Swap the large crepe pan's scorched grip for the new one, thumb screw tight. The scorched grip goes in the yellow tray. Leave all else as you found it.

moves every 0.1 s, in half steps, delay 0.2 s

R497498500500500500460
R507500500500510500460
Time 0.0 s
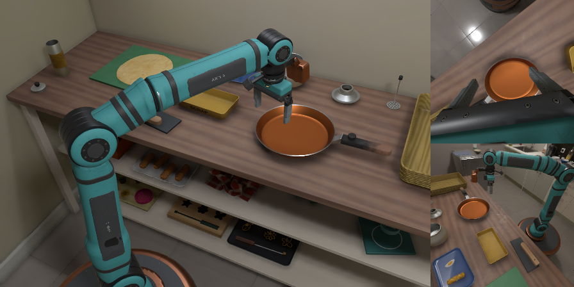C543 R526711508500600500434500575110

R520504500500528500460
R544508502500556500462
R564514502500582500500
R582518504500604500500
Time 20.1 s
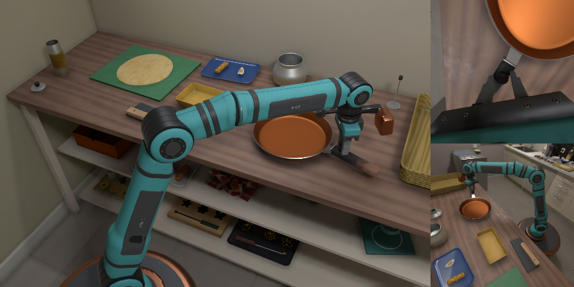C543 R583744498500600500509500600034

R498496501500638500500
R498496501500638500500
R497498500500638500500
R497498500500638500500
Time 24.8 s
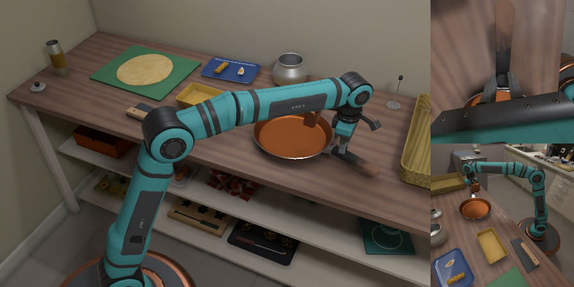C543 R583744498500600500460500408024

R497496500500450500510
R497496500500482500500
hold
hold
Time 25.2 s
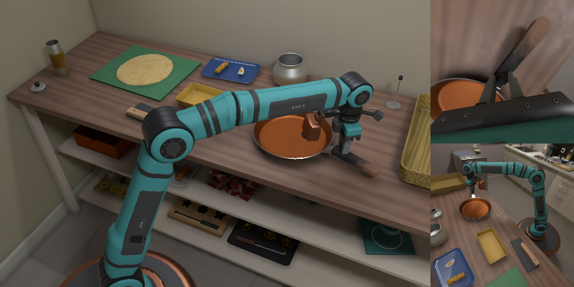C543 R583744498500600500510500400034

R497496502500508500500
R496496501500546500500
R497496500500588500500
R497496500500620500500
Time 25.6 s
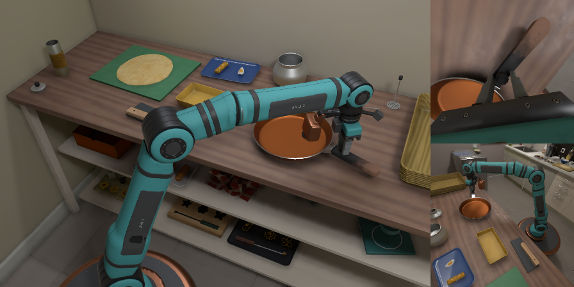C543 R583744498500600500508500400034

R497496500500634500500
R497498500500638500500
R497498500500638500500
R497498500502638499500
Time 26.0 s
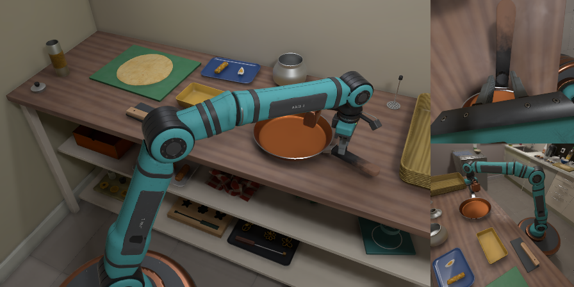C543 R583743498500600500444500417034

R497496500502638499500
R496496501499640498500
R496496501500640500500
R496498501500638500500
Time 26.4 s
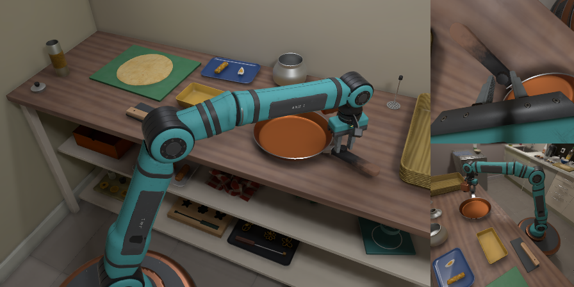C543 R583744497500600500401500484034

R497496500502638499500
R497496500499638498500
R497496500499638498500
R497498502499638498500
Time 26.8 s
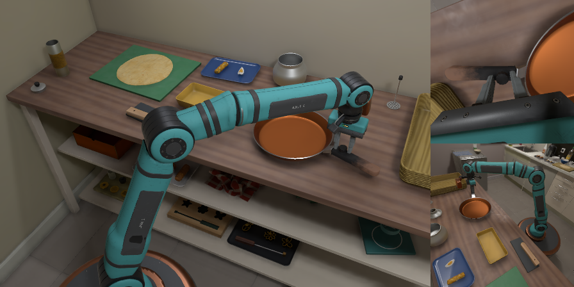C543 R583744498500600500420499561034

R498498501500638500500
R498496501500640500500
R497496500500640500500
R497496500499638498500
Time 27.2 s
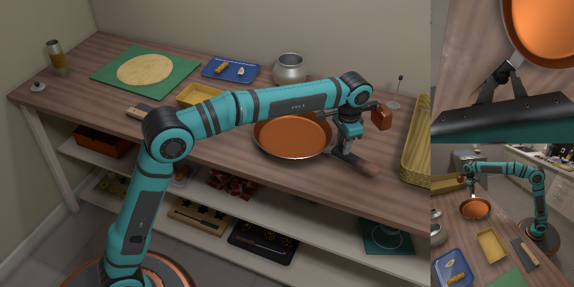C543 R583744498500600500489500599034

R496496501499638498500
R498498501500638500500
R498498501500638500500
R498498501500638500500
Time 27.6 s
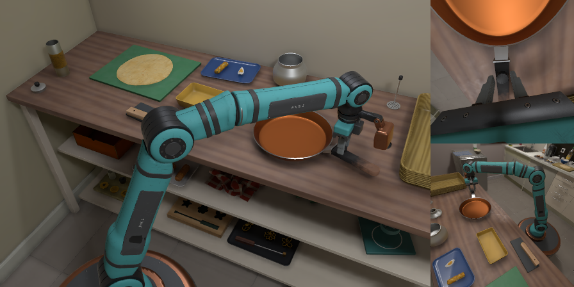C543 R583743498500600500565500576034

R497496500500638500500
R497496500500640500500
R497496500500640500500
R497498500500638500500
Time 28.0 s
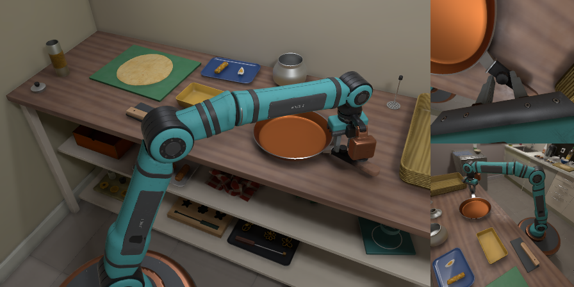C543 R583743498500600500600500506034

R497498500500630500500
R497496500501594502500
hold
hold
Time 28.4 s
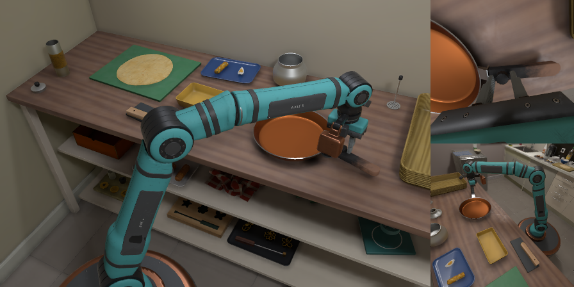C543 R583744498501600500575499433034

R497498500500504500466
hold
hold
hold
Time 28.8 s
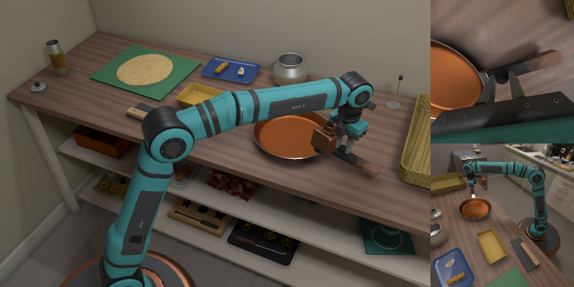C543 R583744498500600500564500424024

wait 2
R498496501500454500500
R497496500500410500500
R497496500500376500500
R497496500500366500500
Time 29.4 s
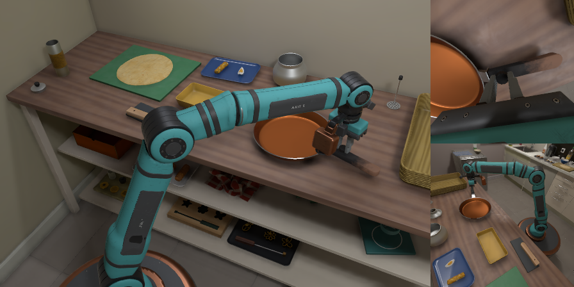C543 R583743498500600500574500432024

R497496500499362498500
R497496500499362498500
R497496500500362500500
R497496500500362500500
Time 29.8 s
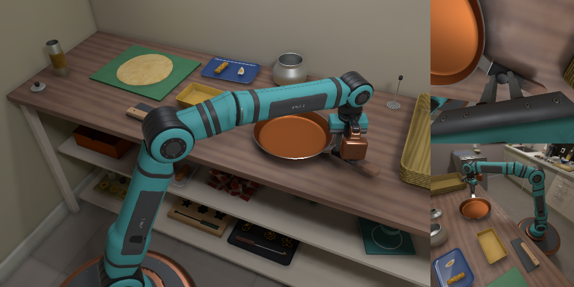C543 R583743498500600500600500504024

R497496500500360500500
R498496501500360500500
R498496501500362500500
R498496501500362500500
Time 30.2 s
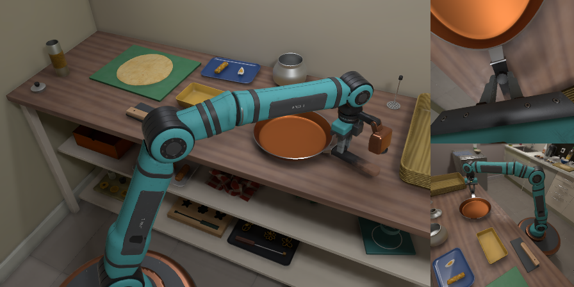C543 R583743498500600500566500575024

R497496500500362500500
R497496500500362500500
R497496500500362500500
R497496500500362500500
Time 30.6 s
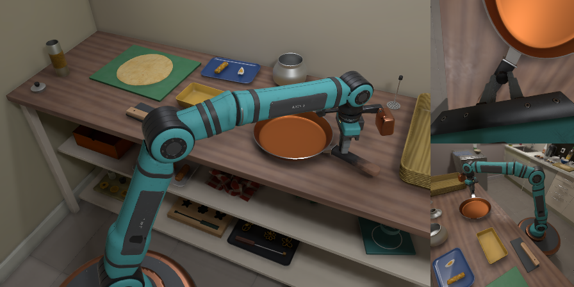C543 R583743498500600500491500600024

R497496500500360500500
R497496500500360500500
R497496500500360500500
R497496500500362500500
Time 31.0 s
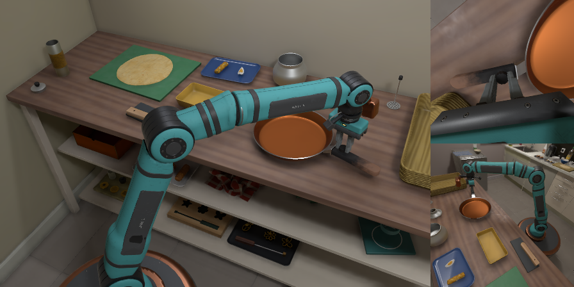C543 R583743498500600500422500562024

R497496500500362500500
R497496500500362500500
R497496500500362500500
R497496500500362500500
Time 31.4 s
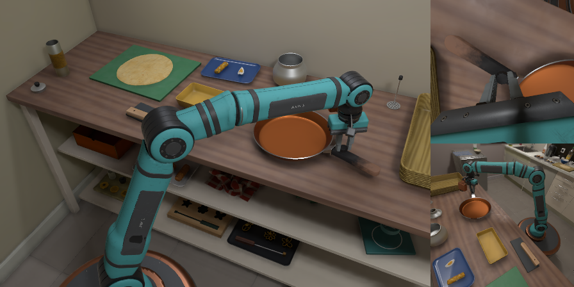C543 R583743498500600500401500486024

R497496500500362500500
R497496500500360500500
R497496500500360500500
R497494500500368500500
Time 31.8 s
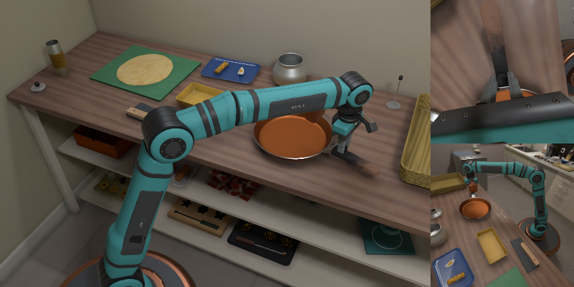C543 R583743498500600500442500418024

R497496500500406500500
R497496500500450500510
hold
hold
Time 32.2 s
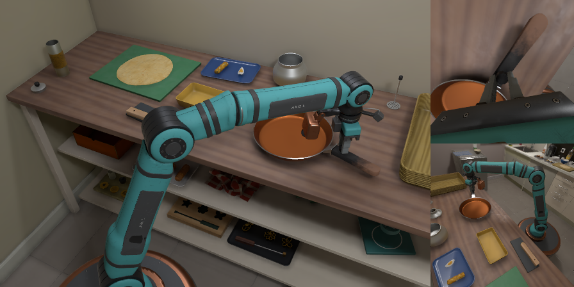C543 R583743498500600500507500400025

hold
R497496502499508498500
R497496502499546498500
R496496501500590500500
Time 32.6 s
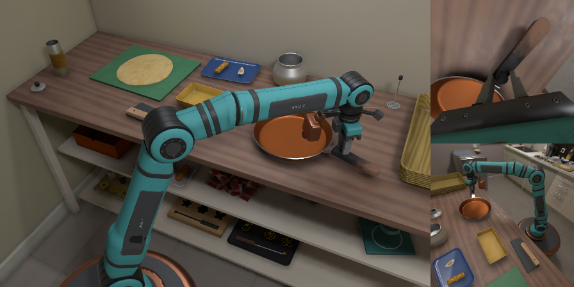C543 R583743497500600500511500401034

R497498500500622500500
R499498498500634500500
R498498501500638500500
R498496501500638500500
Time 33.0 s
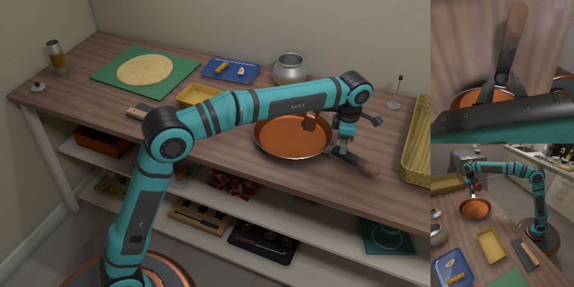C543 R583743498500600500461500408034

R497496500502640499500
R497496500502640499500
R497496500502640499500
R497498500500638500500
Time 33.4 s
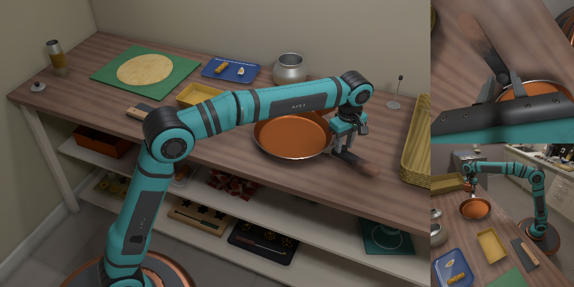C543 R583743498500600500406500465034

R497498500500638500500
R497498500499638498500
R497496500499640498500
R497496500499640498500
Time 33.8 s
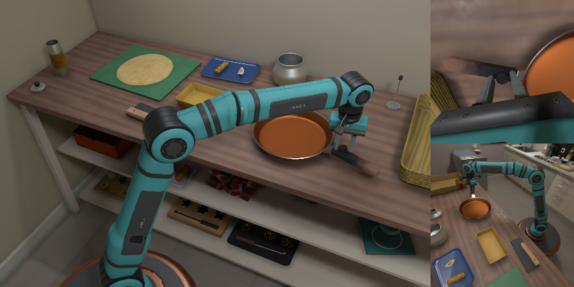C543 R583743498499600500410499544034

R498496501500640500500
R498498501500638500500
R498498501499638498500
R497498500499638498500
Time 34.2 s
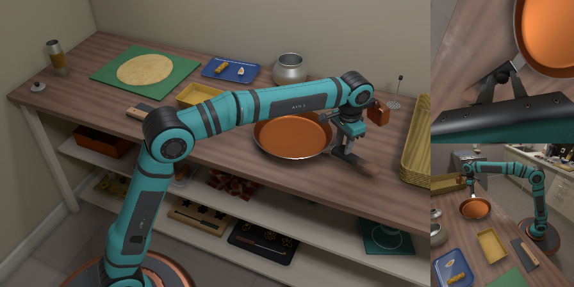C543 R583743498500600500471500596034

R497496500499640498500
R497496500500640500500
R497496500500640500500
R497498500500638500500
